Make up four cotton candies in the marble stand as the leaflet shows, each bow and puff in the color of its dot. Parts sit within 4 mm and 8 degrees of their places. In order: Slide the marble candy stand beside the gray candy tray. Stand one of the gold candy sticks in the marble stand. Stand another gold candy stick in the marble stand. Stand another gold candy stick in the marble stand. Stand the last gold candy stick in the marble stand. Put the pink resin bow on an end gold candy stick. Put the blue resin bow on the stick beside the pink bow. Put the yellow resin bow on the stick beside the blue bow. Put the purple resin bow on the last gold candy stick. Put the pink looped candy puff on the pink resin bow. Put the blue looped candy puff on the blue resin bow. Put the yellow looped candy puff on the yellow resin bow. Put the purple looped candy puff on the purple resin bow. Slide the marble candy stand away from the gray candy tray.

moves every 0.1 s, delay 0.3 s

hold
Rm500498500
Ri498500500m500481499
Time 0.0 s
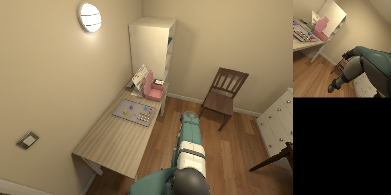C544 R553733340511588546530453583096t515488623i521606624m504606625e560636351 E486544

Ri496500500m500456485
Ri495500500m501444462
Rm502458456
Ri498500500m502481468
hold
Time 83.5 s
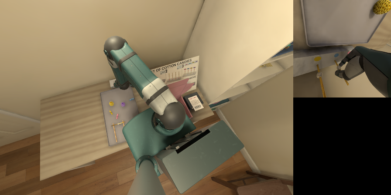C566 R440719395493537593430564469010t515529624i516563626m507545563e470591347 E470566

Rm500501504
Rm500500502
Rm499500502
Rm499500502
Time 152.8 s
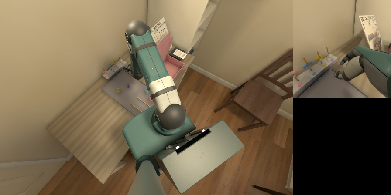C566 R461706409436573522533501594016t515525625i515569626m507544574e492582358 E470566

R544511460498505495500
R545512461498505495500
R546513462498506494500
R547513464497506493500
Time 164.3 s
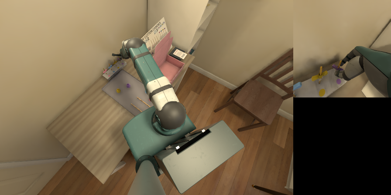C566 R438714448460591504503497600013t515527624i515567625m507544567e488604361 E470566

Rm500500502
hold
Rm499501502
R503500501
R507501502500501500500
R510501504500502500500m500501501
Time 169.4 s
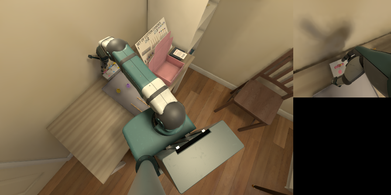C566 R409705409475588461501541591042t515507624i515584625m506543574e470595349 E470566

R524490492491472488500i500499500
R526493490491472489500t500503500i500496500
R528496488490472491500t500501500i500501500
R530498486490471493500i500501500
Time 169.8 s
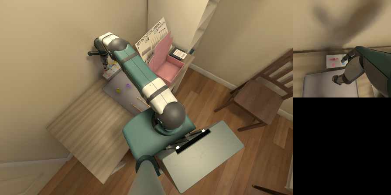C566 R417699408505586449480551584034t515512624i515580625m506543574e472596350 E470566

R532500483489471494500
R533501481489471495500
R534503479489472497500
R534505478488472498500
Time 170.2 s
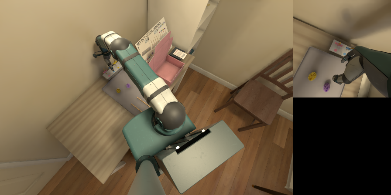C566 R431697402538576448455565561033t515514624i515580625m506543574e474596351 E470566

R534505476488472499500
R534507475488473500500
R534507474487473501500
R534507473486473502500
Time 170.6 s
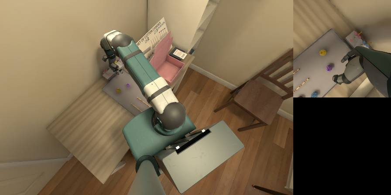C566 R447698394562566457439575526033t515514624i515580625m506543574e476592352 E470566

R533507473486474503500
R533509473485474504500
R532509473484474505500
R531509473484475506500
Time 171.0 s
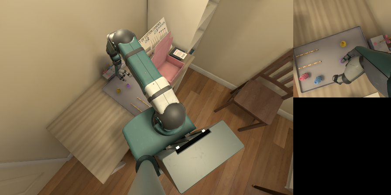C566 R463701383575561473435574485033t515514624i515580625m506543574e478587352 E470566

R530510474483476507500
R530510475481477507500
R529511476480478508500
R528512477479479509500
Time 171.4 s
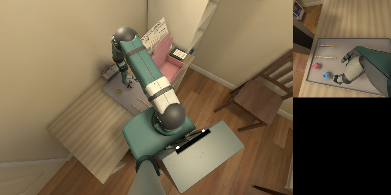C566 R477705372577563489443560444033t515514624i515580625m506543574e480585353 E470566

R527513479478481510500
R526514480478483511500
R524515483480487510500
R521515485483491509500
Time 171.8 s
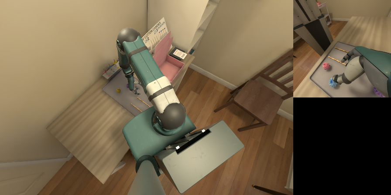C566 R490710362571570493461531414033t515514624i515580625m506543574e483588355 E470566

R517515490490496506500
R511513494497501502500
R506508497
hold
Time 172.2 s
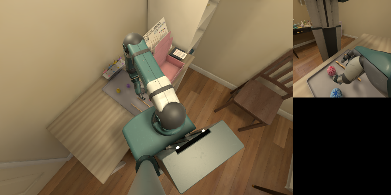C566 R500717354562576484475501403033t515514624i515580625m506543574e486597360 E470566

hold
hold
R505505499500502500500
R511510498500504500500
R513512497500504500500
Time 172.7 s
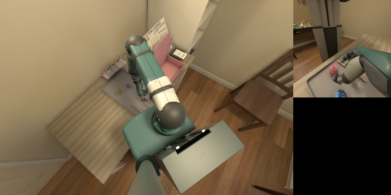C566 R502720353562577482473500404033t515514624i515580625m506543574e489600361 E470566

R512513496500504500500
R508512497500503500500
R504511498
hold
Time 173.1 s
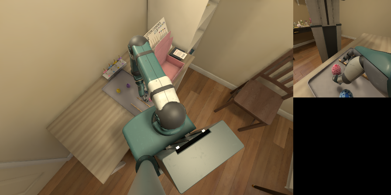C566 R506724352561577480469500405033t515514624i515580625m506543574e492603363 E470566

R500502500
R500500500
hold
Rt500505500i500495500
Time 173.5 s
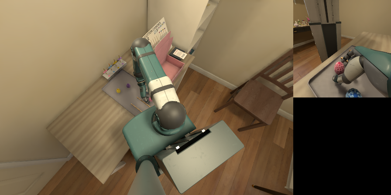C566 R508728351560577478466500406033t515514624i515580625m506543574e494606364 E470566

hold
R500500499i500495500
Rt500504500i500495500
Ri500495500
Rt500503500i500495500
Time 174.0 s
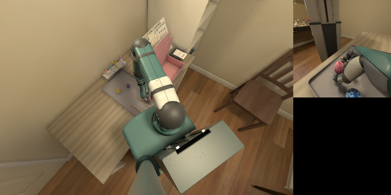C566 R508728351560577478466500406029t515517624i515577625m506543574e494606364 E470566

Rt500503500i500495500
Rt500503500i500495500
Rt500503500i500495500
Rt500504500i500495500
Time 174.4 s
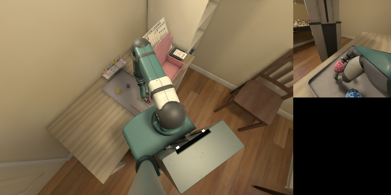C566 R508728351560577478466500406022t515520624i515572625m506543574e494606364 E470566

Rt500502500i500497499
Rt500504499i500495498m500500497
hold
R500499500t500507499i501494499m500500497
